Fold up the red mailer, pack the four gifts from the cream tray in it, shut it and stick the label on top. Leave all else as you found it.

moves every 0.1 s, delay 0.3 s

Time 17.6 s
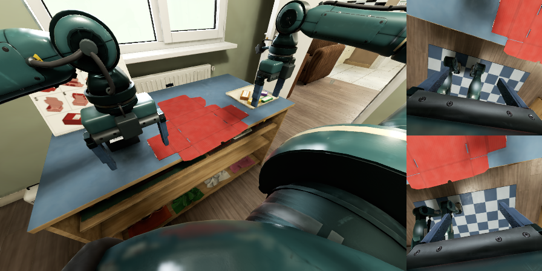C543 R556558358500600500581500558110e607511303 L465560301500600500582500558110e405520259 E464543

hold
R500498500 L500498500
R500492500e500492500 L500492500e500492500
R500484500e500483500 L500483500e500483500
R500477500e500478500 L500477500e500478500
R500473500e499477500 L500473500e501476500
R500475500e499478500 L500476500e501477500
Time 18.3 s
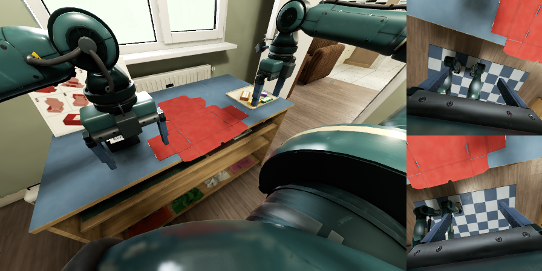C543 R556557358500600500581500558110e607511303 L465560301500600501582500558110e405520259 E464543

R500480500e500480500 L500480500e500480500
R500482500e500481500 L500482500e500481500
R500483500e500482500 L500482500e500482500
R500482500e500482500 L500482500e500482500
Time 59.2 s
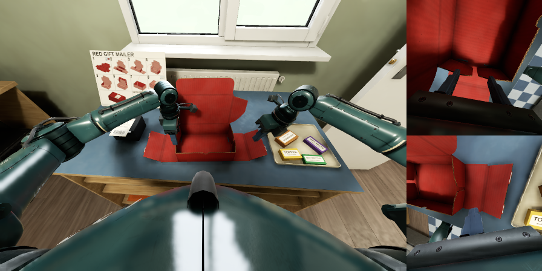C550 R557608336469595510592527528000e622558273 L472613345500600501500501400063e412565300 E500550

R516522514500505497500
R505510506500502499500
hold
R500501500
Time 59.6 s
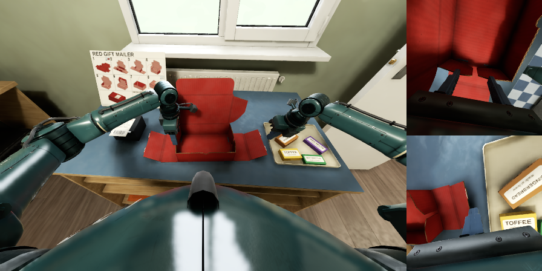C550 R577619346481596520598520501000e624559270 L472613345500600501500501400063e412565300 E500550

hold
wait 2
R497513500500499499500
R493524500500499498500
R483520500500499499500
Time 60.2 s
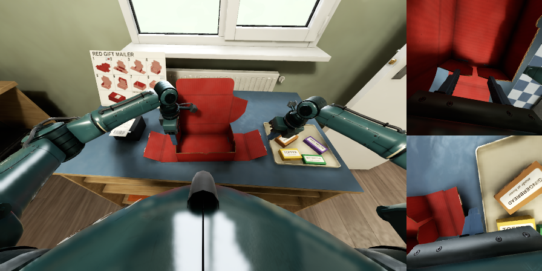C550 R577621347481596521598519500000e624559270 L472613345500600501500501400063e412565300 E500550

R475507500501500502500
R476495500504501509500
R479485499507502516500
R480477498509503519500 L500510498
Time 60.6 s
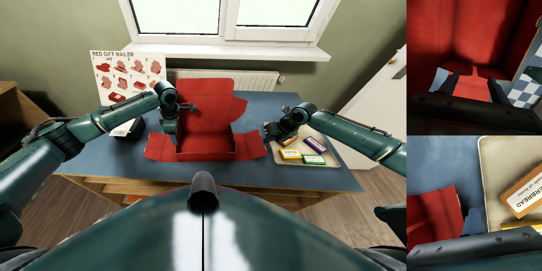C550 R574627347482596520598518502000e621563272 L472613345500600501500501400063e412565300 E500550

R483468500511504519520
R480466500511505517500e512489483
R476470500509505514540 Le499500499
R473478500506503511500
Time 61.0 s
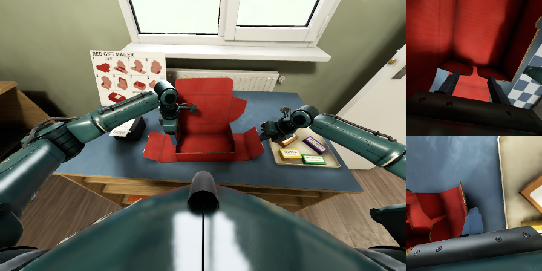C550 R564619346462587532592540501000e625561265 L472613345500600501500501400063e412565300 E500550

R473486500504502509540
R473494500502501508535
R471500500500500507535
R467505500499500505500
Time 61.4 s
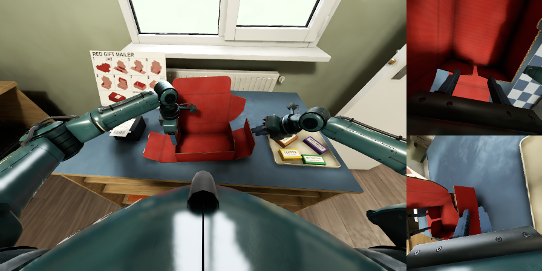C550 R553608346449573545582557501030e627560263 L472613345500600501500501400063e411564301 E500550

R463508500500500503521
R466511499500500500500
R471513499500500498504 L499510498
R481516500500500496500
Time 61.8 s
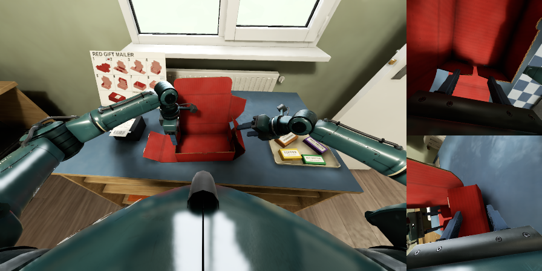C550 R540608346443568546577564501066e622567268 L472613345500600501500501400064e411564301 E500550

R491519501500500494495
R496519501500500491500
R498517501500500490486
R501515501500500488500
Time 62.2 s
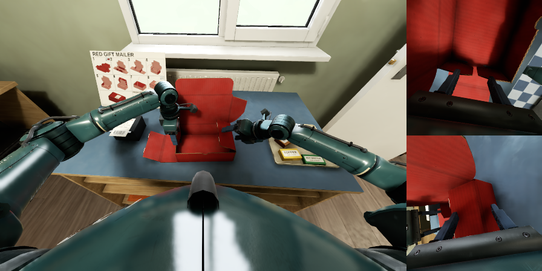C550 R529613346445569546579562501074e616572271 L472613345501600501500501400064e411564301 E500550

R502514500499500487490
R502513501499500487487
R504512501500500486483
R504511501500500485500
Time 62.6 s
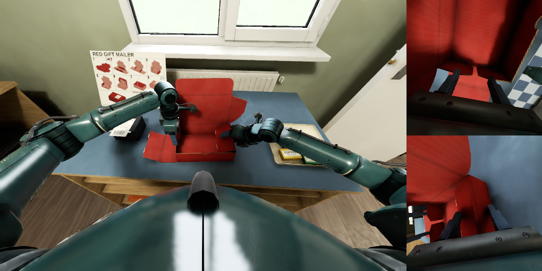C550 R529620346455576547587550502060e612575275 L472613345501600501500501400064e411564301 E500550

R504508500500500485490
R505508501500500485464
R506507501500501484500
R506505502502501487500
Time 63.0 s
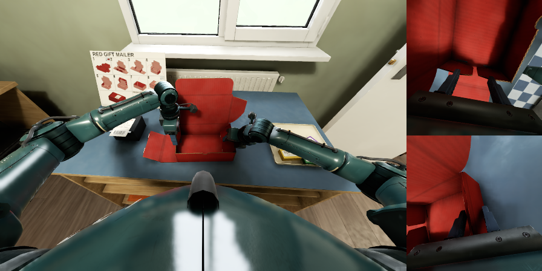C550 R530624346473584546595530502036e608577279 L472613345501600501500501400063e411564301 E500550

R506503503504500492500e497498505
R506502503504500494500
R507501504504501494500
hold
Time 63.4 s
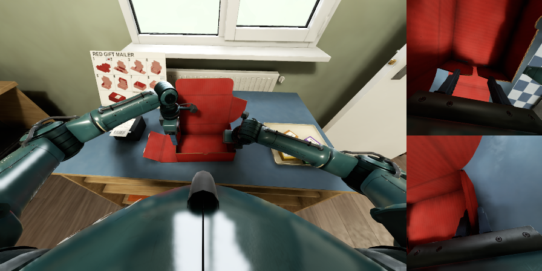C550 R532626346492587548600508502015e603577284 L472613345501600501500501400063e411564301 E500550

hold
R505501504
hold
hold
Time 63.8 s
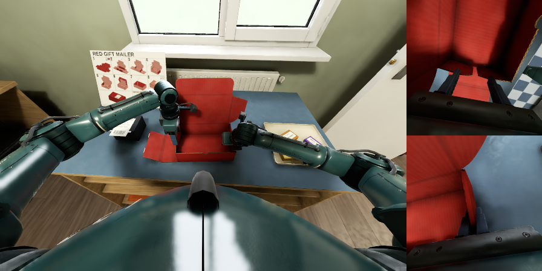C550 R533626346498585552600501503009e602577285 L472613345501600501500501400064e412564301 E500550

hold
hold
R505501503501501500519
hold
